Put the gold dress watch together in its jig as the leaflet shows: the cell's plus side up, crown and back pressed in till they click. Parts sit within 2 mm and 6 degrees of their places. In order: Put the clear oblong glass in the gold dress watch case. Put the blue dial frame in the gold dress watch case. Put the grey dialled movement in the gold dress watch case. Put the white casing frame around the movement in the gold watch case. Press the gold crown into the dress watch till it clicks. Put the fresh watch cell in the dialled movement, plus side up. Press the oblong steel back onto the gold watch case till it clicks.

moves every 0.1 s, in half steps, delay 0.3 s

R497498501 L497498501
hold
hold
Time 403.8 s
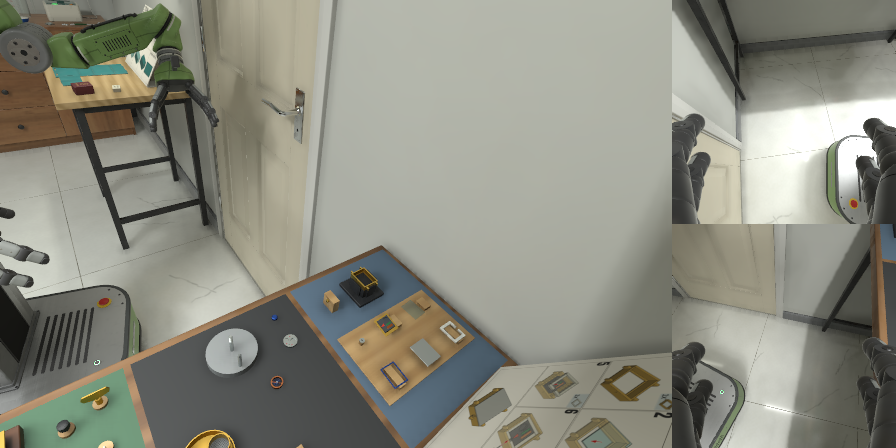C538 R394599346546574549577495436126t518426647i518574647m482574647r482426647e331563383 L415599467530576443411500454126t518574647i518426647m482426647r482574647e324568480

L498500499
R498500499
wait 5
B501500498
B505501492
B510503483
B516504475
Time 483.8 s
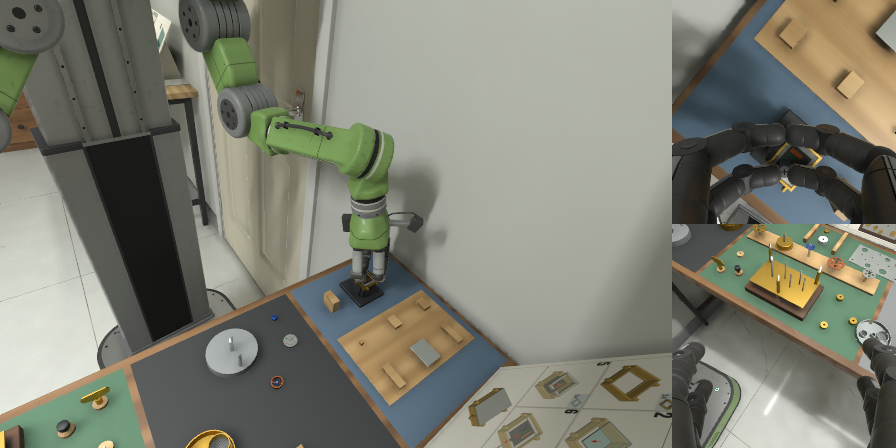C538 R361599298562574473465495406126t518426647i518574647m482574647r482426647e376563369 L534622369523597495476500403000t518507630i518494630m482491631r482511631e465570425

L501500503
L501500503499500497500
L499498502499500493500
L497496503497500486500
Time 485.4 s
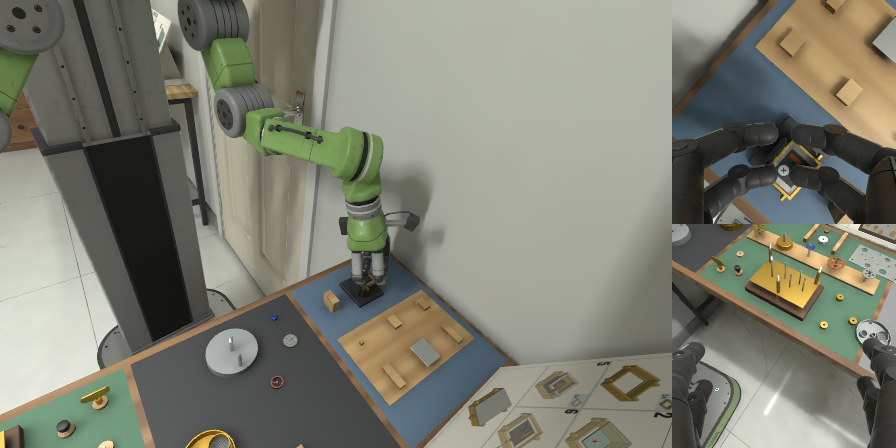C538 R361599298562574473465495406126t518426647i518574647m482574647r482426647e376563369 L535622368530595493477500403009t518512631i518488631m482487631r482513630e462571427

hold
hold
hold
L514496478498506499500t500505500i500494500m500495500r500505500
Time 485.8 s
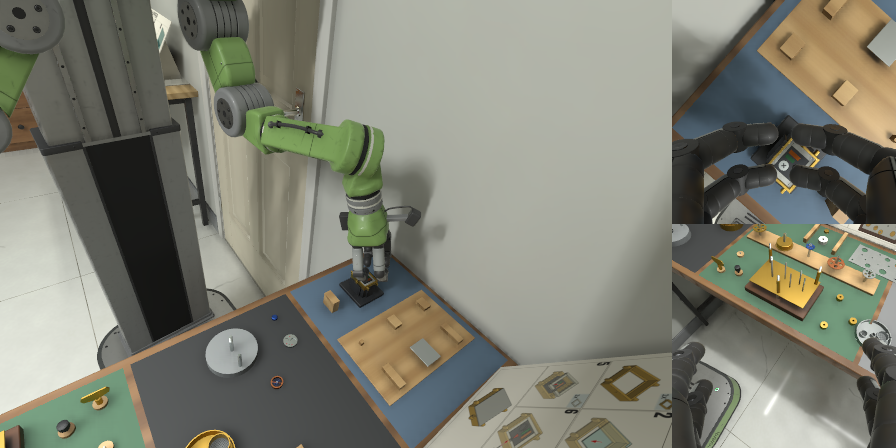C538 R361599298562574473465495406126t518426647i518574647m482574647r482426647e376563369 L535620368530595493477500403009t518513631i518488631m482487631r482513630e462570427

L528494453495512496500t500511501i500489500m500489500r500511500
L536496441492520494500t500512501i500488500m500489500r500512500
L538500440489528491500i500492500
L537500444488532488500t500503499
L532502450487532486500
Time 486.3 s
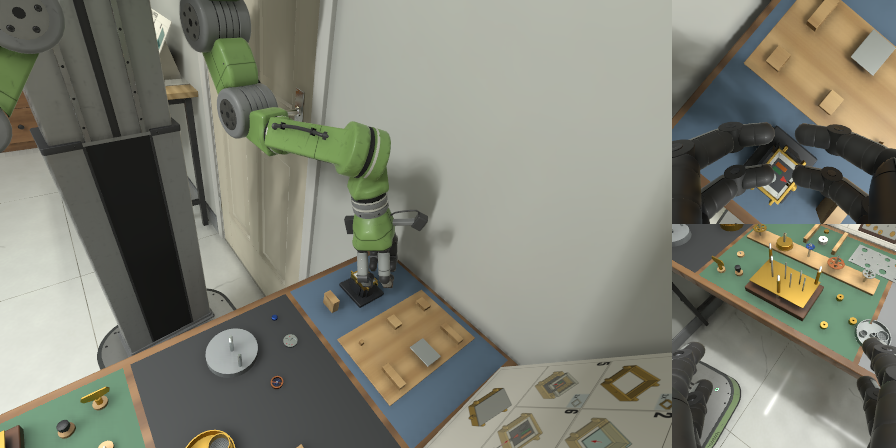C538 R361599298562574473465495406126t518426647i518574647m482574647r482426647e376563369 L538619363531595490473499404019t518518631i518483631m482483631r482517630e465569424

L527502457487532486500
L523504460487532484500
L523506460486530481500
L523508460486530481500
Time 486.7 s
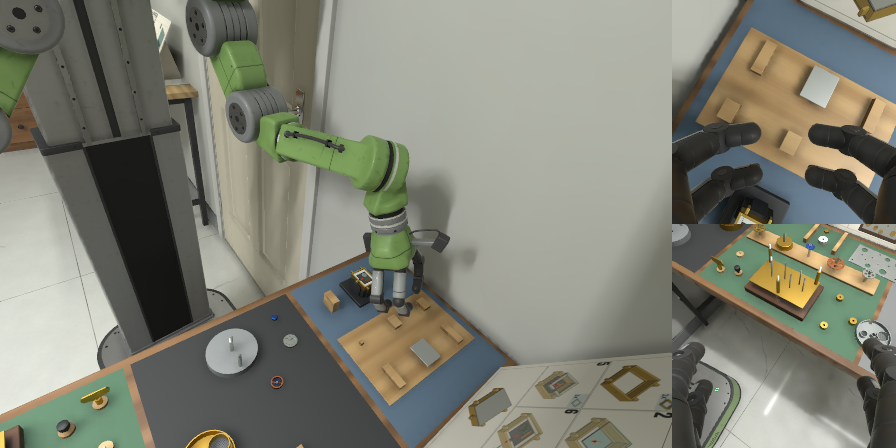C538 R361599298562574473465495406126t518426647i518574647m482574647r482426647e376563369 L546619350534591475452494413034t518525631i518475631m482475631r482525630e470569419

L523510460489530480500
L525510461489528480500
L524514463490524483500
L520516467491518485500
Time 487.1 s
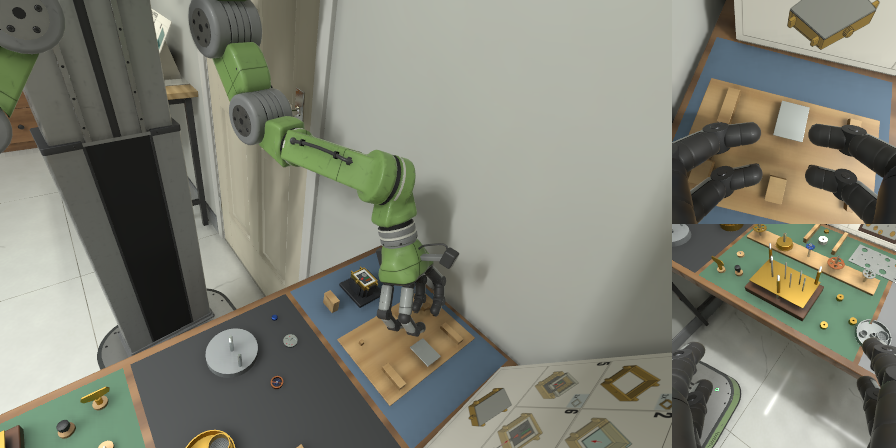C538 R361599298562574473465495406126t518426647i518574647m482574647r482426647e376563369 L552621340537583459432494427034t518525631i518475631m482475631r482525630e472569418

L510510481
L502502496498502495500
L499498502
hold
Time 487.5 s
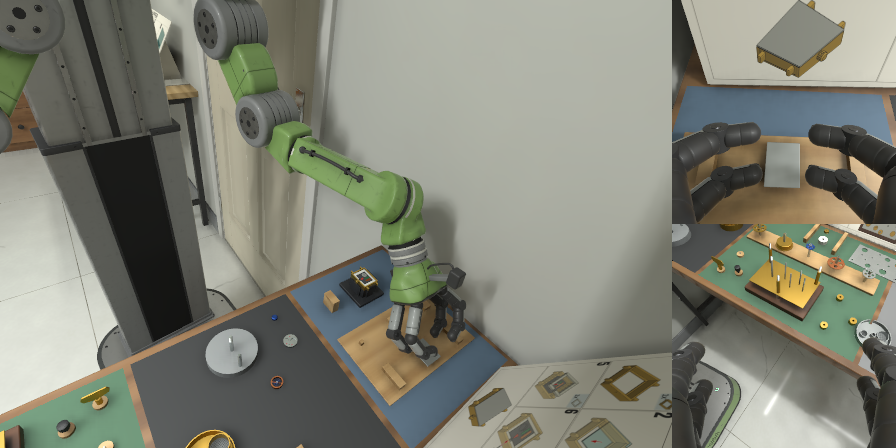C538 R361599298562574473465495406126t518426647i518574647m482574647r482426647e376563369 L557623330539575447420499440034t518525631i518475631m482475631r482525630e476568415

hold
hold
hold
hold
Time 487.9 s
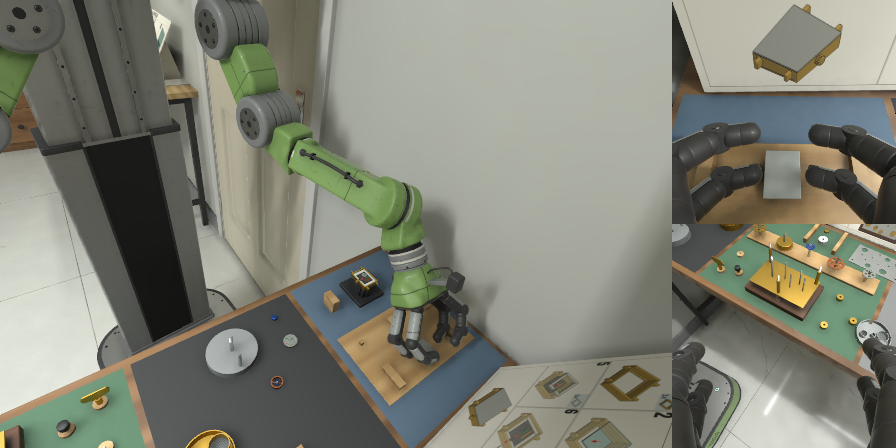C538 R361599298562574473465495406126t518426647i518574647m482574647r482426647e376563369 L558624330540574446419500441034t518525631i518475631m482475631r482525630e476569415

L498508504
L500518506499500502500
L500518506
L498512504
hold
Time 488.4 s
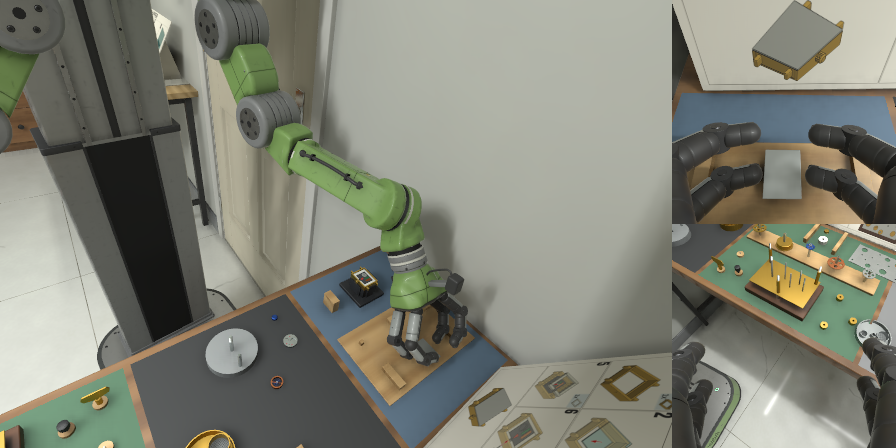C538 R361599298562574473465495406126t518426647i518574647m482574647r482426647e376563369 L558625330540574446419500441034t518525631i518475631m482475631r482525630e476569415

hold
Lt500495500i500503500m500503500r500497500
Lt500494500i500505500m500505500r500495500
Li500505500m500505500
Lt500501500i500501500m500501500r500499500
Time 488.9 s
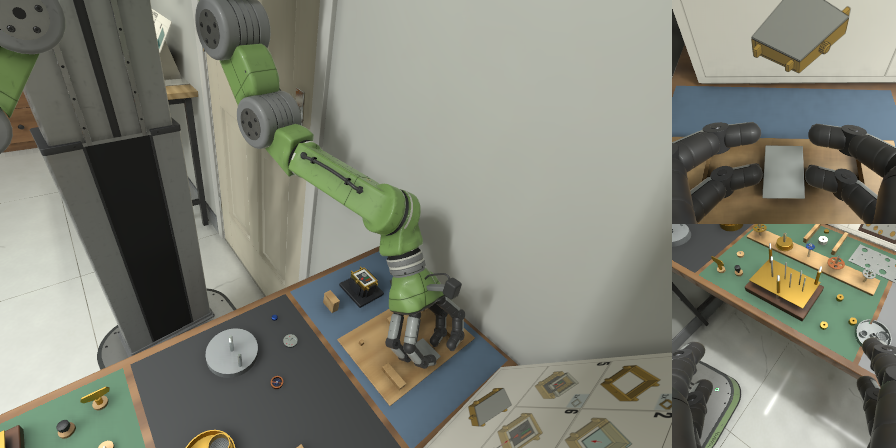C538 R361599298562574473465495406126t518426647i518574647m482574647r482426647e376563369 L558628330539574446419500441034t518525631i518475631m482475631r482525630e477569415

Lt500500499i500503498m500504498r500496498
Lt500499499i500504498m500505498r500495498
Lt500497499i500505498m500506498
Li500503499
hold
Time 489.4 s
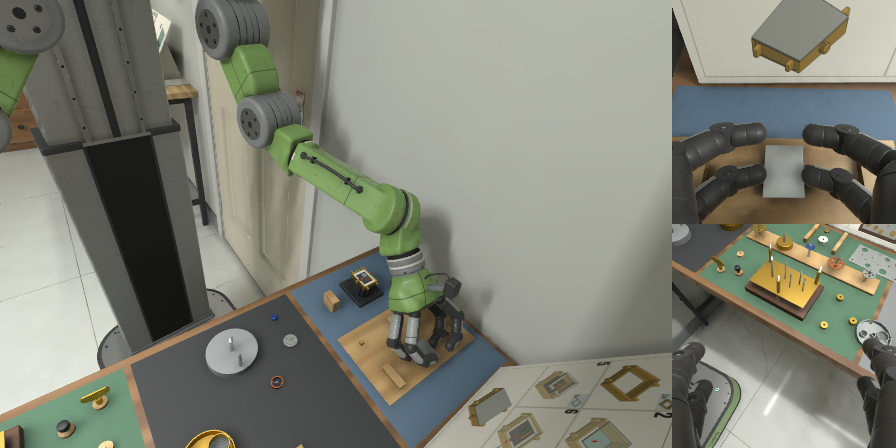C538 R361599298562574473465495406126t518426647i518574647m482574647r482426647e376563369 L558628330539574446419500441025t518521630i518479630m482479631r482522631e477569415

hold
L500494500m500505498
L499488502
L494478508
L488470519
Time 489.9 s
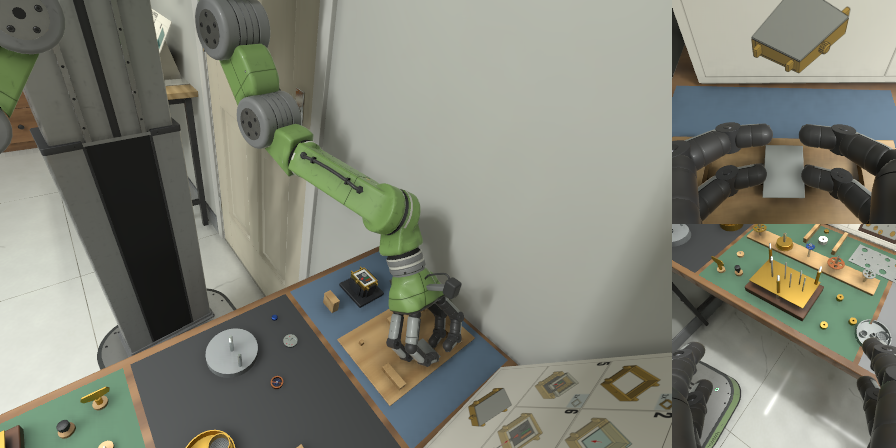C538 R361599298562574473465495406126t518426647i518574647m482574647r482426647e376563369 L558628330539574446419500441018t518518629i518484629m482479631r482522631e477569415

L473466538
L459466556
L451472569
L447480573
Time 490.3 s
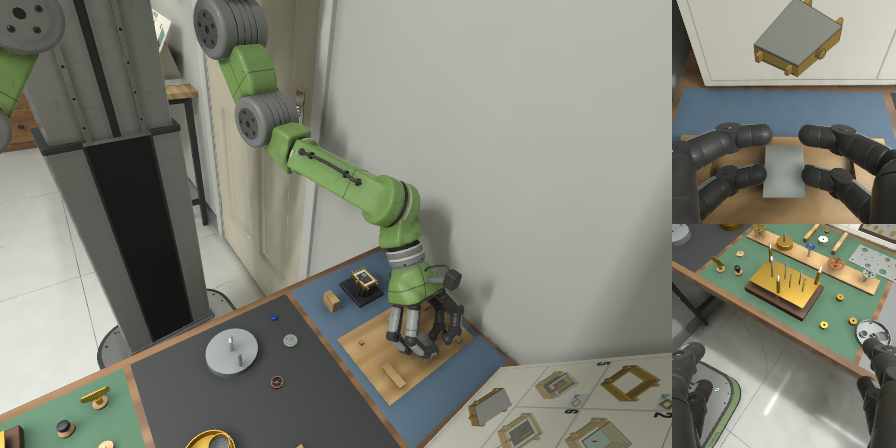C538 R361599298562574473465495406126t518426647i518574647m482574647r482426647e376563369 L557623332539574446419500441018t518518629i518484629m482479631r482522631e475569417

L445488574
L447494573500502500500e436512553
L450498568e439508548
L456504562e443502541
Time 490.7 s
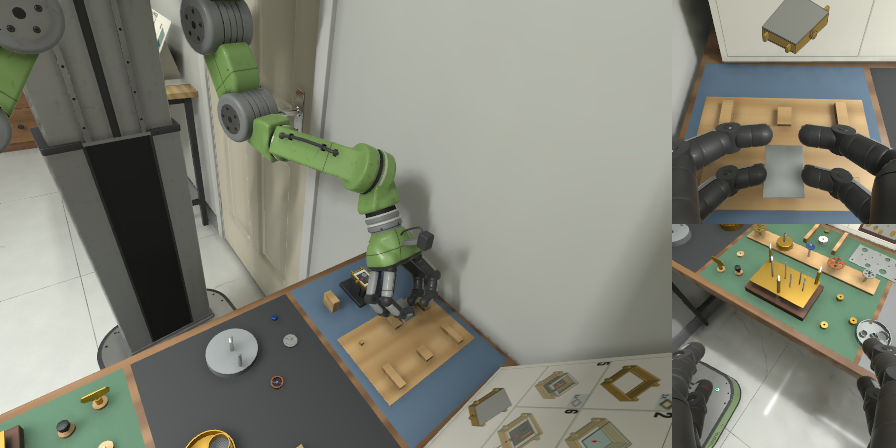C538 R361599298562574473465495406126t518426647i518574647m482574647r482426647e376563369 L546617346539574446419500441018t518518629i518484629m482479631r482522631e462573429

L467508547e457498530
L479512530
L490508513
L498504506
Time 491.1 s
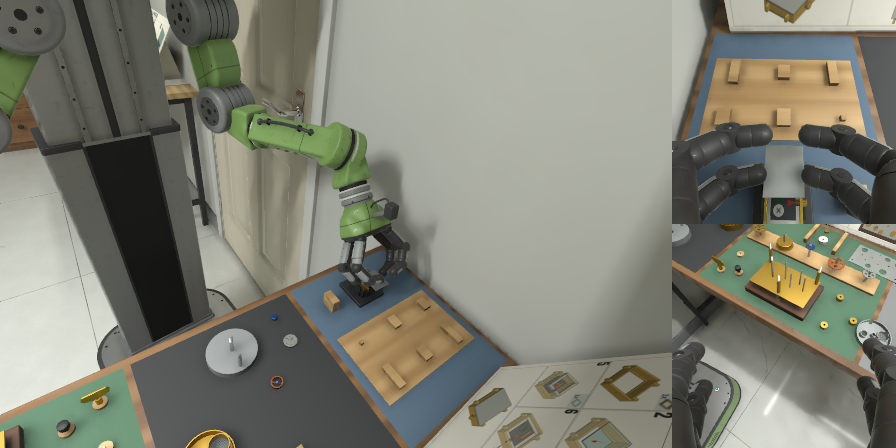C538 R361599298562574473465495406126t518426647i518574647m482574647r482426647e376563369 L535617361539574445419500442018t518518629i518484629m482479631r482522631e449574440

hold
hold
hold
hold
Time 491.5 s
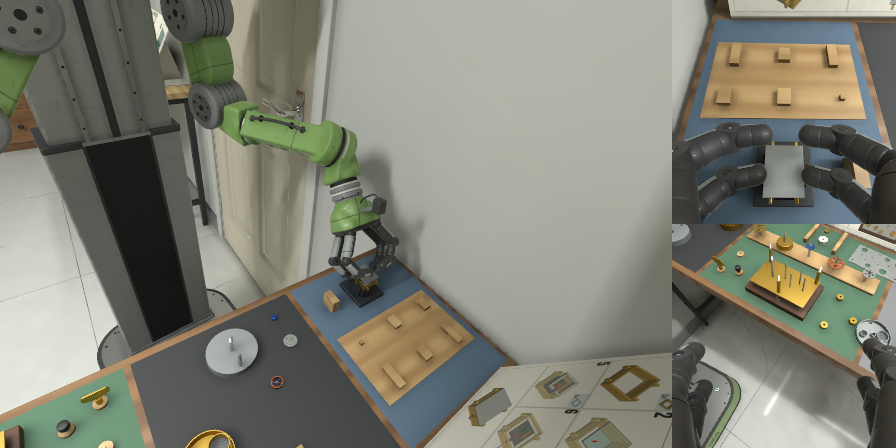C538 R361599298562574473465495406126t518426647i518574647m482574647r482426647e376563369 L533618365539574445419500442018t518518629i518484629m482479631r482522631e445574442

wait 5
L499500502502500501500
L497502501
L498504499
L500506500
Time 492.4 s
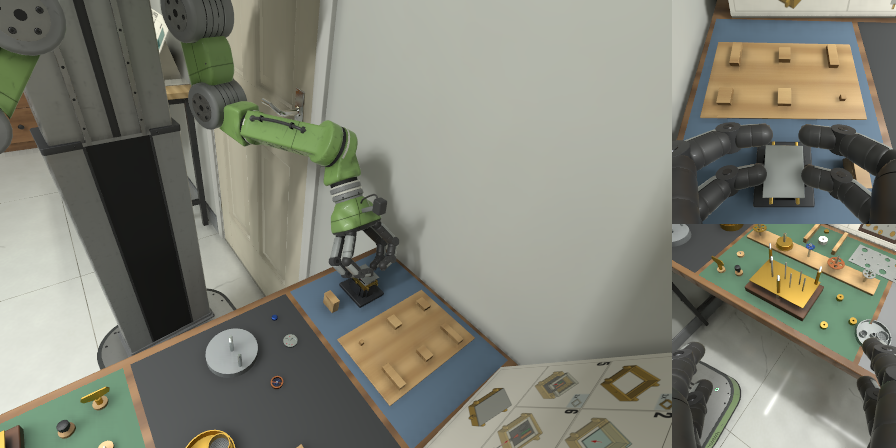C538 R361599298562574473465495406126t518426647i518574647m482574647r482426647e376563369 L533618365539574445419500442018t518518629i518484629m482479631r482522631e445574442

L501506503
L499504502
Lt500502500i500498500m500503498r500497498
L499500502t500505501i500494501m500499499r500500499
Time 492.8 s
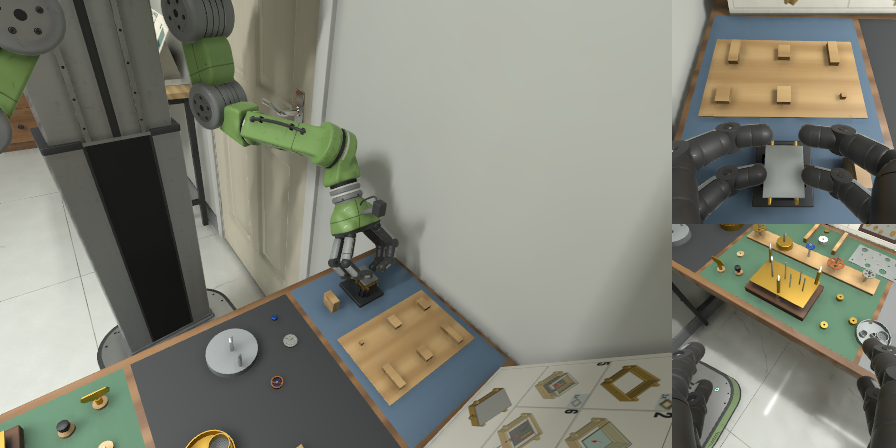C538 R361599298562574473465495406126t518426647i518574647m482574647r482426647e376563369 L533619364539575446419500442018t518518629i518484629m482479631r482522631e445574442

Lt500507501i500491502m500496500r500503500
Lm500496500
hold
hold
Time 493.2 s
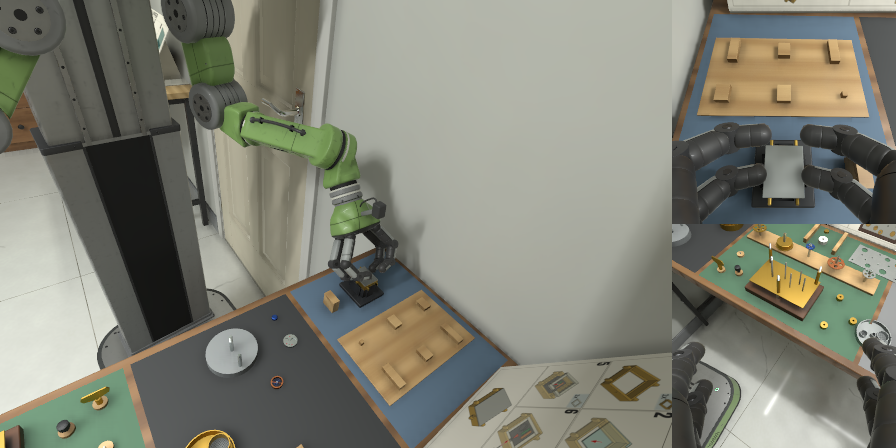C538 R361599298562574473465495406126t518426647i518574647m482574647r482426647e376563369 L532620365539575446419500442022t518520630i518482629m482479631r482522630e445574442

hold
hold
L499494502
L500490500t500495500i500503500m500503500r500497500
L503492499504500502500t500493500i500505500m500505500r500495500
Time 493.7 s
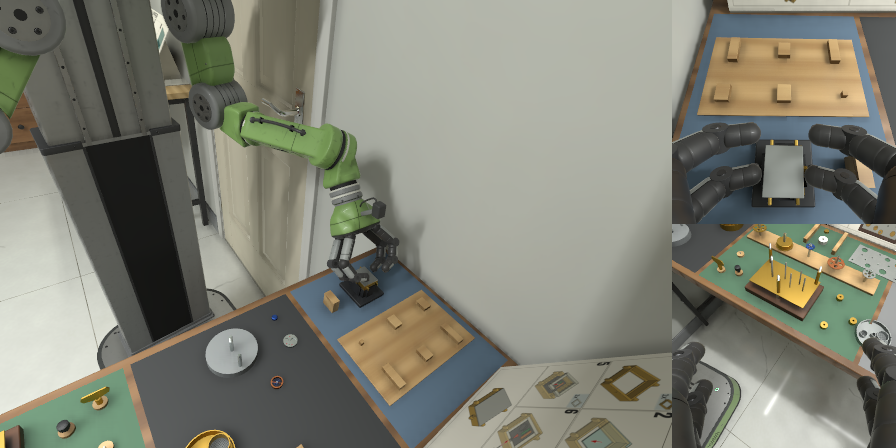C538 R361599298562574473465495406126t518426647i518574647m482574647r482426647e376563369 L532620365539575446419500442034t518525630i518475630m482475631r482525630e445574442

L503494497506500502500m500505500
Lt500499500i500502500m500502500r500498500
Li500503499m500503499r500497499
Li500502500m500502500r500498500
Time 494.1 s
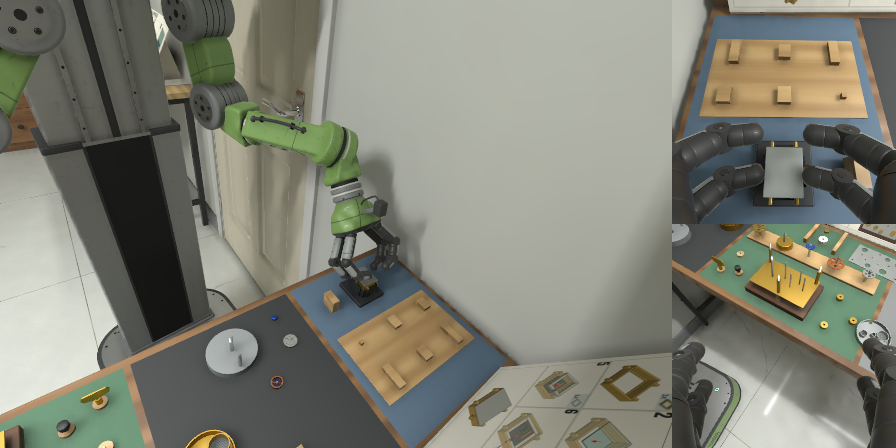C538 R361599298562574473465495406126t518426647i518574647m482574647r482426647e376563369 L533619364538576447419500442026t518520630i518478630m482478631r482522630e446574442

Lt500501500
Lt500498499i500504499m500505499r500496499
Lt500499500i500501500m500501500r500499500
Lt500497499i500504498m500504498r500496498
Lt500500501i500499501m500498501r500501501
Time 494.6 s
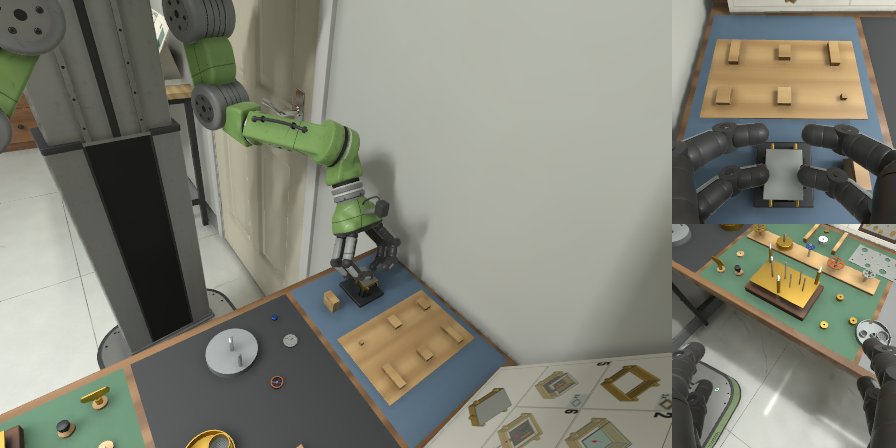C538 R361599298562574473465495406126t518426647i518574647m482574647r482426647e376563369 L533618364538577448419500442023t518520630i518481630m482481630r482519630e447574441

Lm500498501r500502501
L499504502
L499508502
L500510500
L500512500
